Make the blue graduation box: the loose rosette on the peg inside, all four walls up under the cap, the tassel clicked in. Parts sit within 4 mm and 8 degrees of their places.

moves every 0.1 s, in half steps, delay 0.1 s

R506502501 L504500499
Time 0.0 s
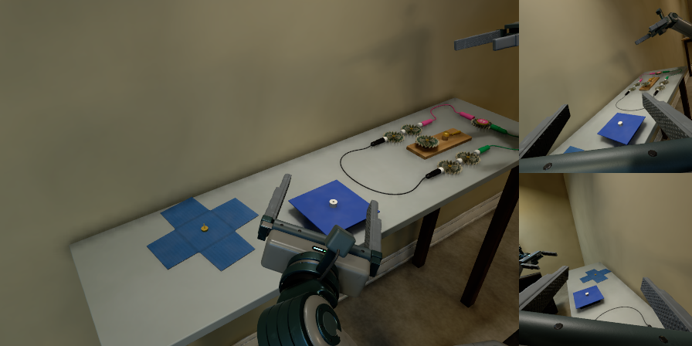C535 R622580486403512480484530594128e744632471 L523601377526507596594521473128e564656293

R504502501 B501502500
B502509501
B504519501
B507529500
B510537500
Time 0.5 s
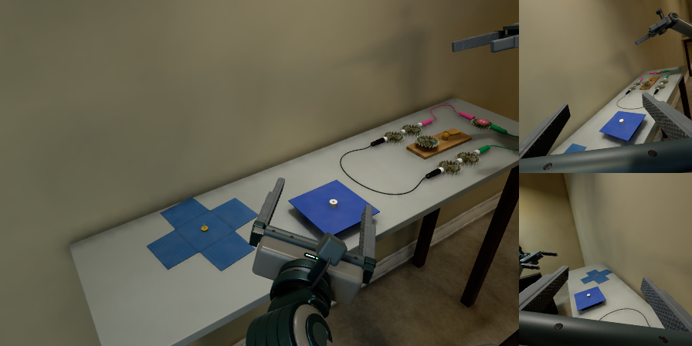C535 R618580481403512480484529594128e741632468 L519601372526507596594521473128e560656290

B512546499
B514552498
B515558498
B516562499
B517565499
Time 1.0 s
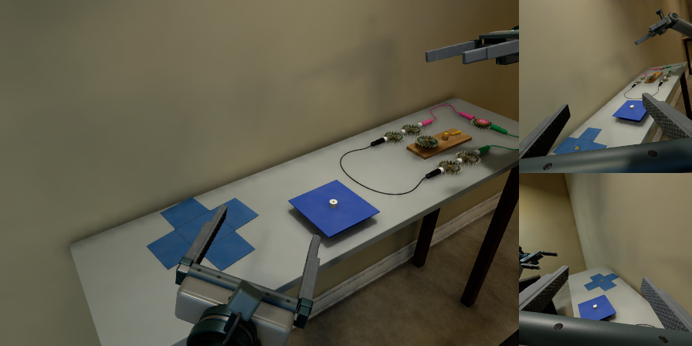C535 R595580465403512480485530594128e719632453 L495601357526507596594521473128e538655275

B517565499
B516564498
B516562498
B515559499
B513554500
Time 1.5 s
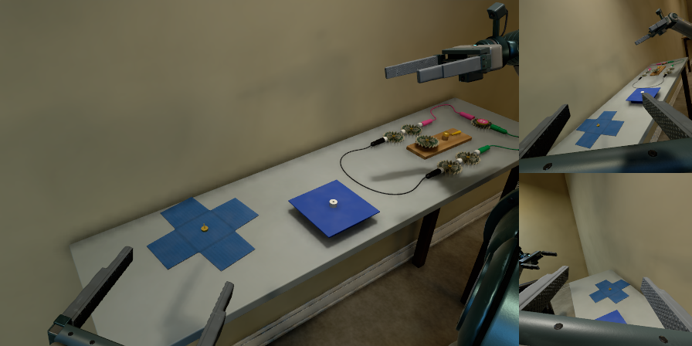C535 R566581445403512481485530594128e691632430 L466601337527507596594521472128e509655253

L503500495 B512548499
B510541499
B508533500
B507524500
B505515500
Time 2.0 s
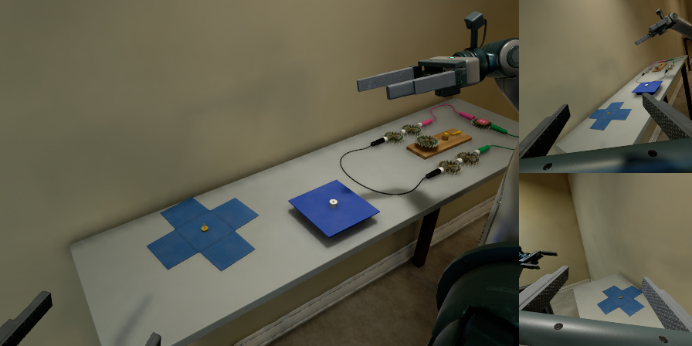C535 R547581429403512481485530594128e671630416 L447601321527507596594521472128e488655237

hold
hold
hold
hold
hold
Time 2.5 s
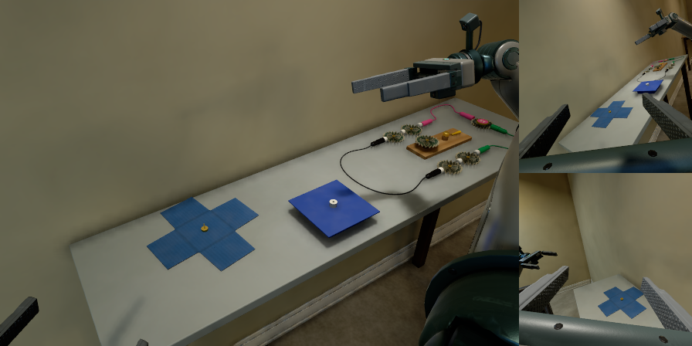C535 R546581428403512481485530594128e667630414 L446601320527507596594521472128e485655235

hold
hold
hold
R514512514495504491500 L509508517498498498496
R527526532489510479492 L516520536494496499487
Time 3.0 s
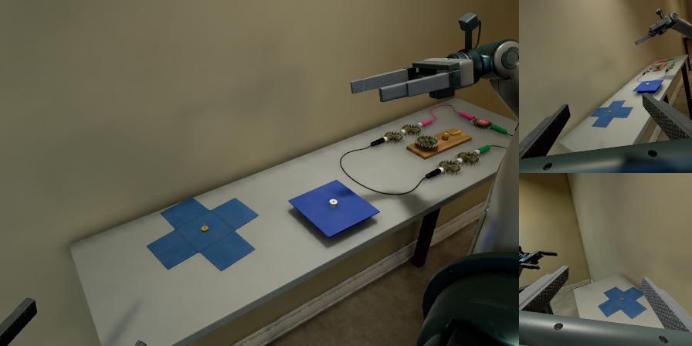C535 R546581428403512481485530594128e667630414 L445601320527507596594521472127e484655235

R547546554483518466500 L526536565490494498500
R561560570477524457490 L535546584485492496493
R573570580474528451500 L541556599483490495500
R576572586472532448495 L540560605483488495493e530528552
R578574587474534447500 L539562607483486495500e532528562
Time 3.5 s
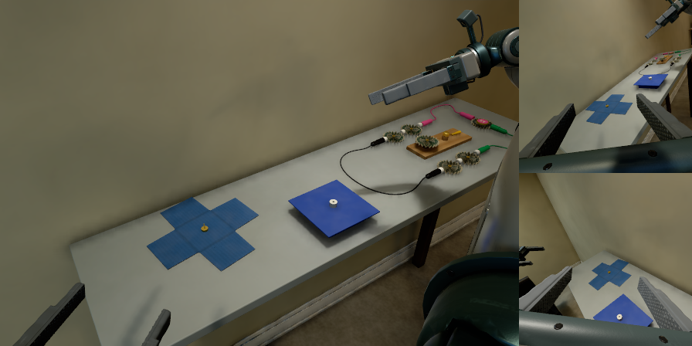C535 R557592441407536492509544589112e676621413 L452610336523515596596516475101e488658239

R580574587474538449495 L535564610483486495492e531528568
R580572587476540451500 L533566610483488495500e531524572
R582572587478544451496 L531566609483488495492e532524578
R582570585481546452500 L535564608483486495500e537522583
R584570584483548454495 L539562607481486495492e542520587
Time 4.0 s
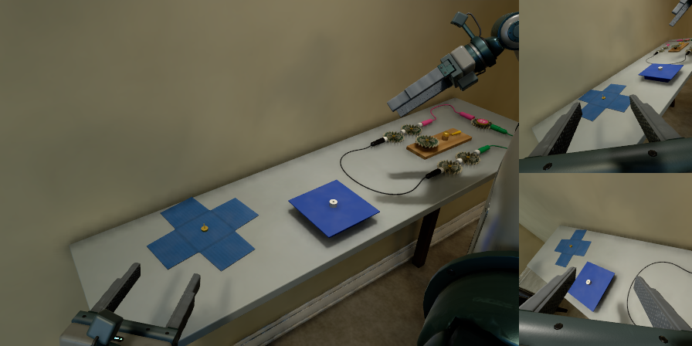C535 R573608459426567506550549571103e684607415 L459624359515526595598509482085e495664253

R584568584485550456500 L547558606481486495500e548518590
R586566586489552455496 L551556606483486495493e557516592
R586566586491554457500 L555554605483484495500e565514593
R586566586494554458495e489476532 L554554603483484496491e569510593
R586564586496556460500e483482533 L552552599483486496500e569504591
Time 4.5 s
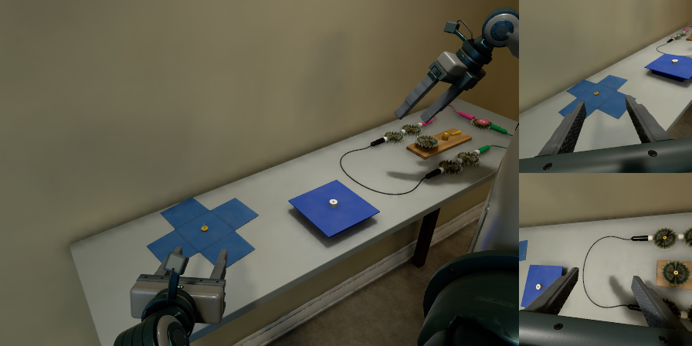C535 R591623478455587520584534541089e686596419 L469637382506538592600503492061e506668272

R588564584500556460495 L547550594485486496497
R588562584504556461500 L538542577487488496500
R585566580506556463500 L527532557491492497500
R571576566507548469500e484484529 L515518530494496499500
R554584550507536477500e483502521 L506508513
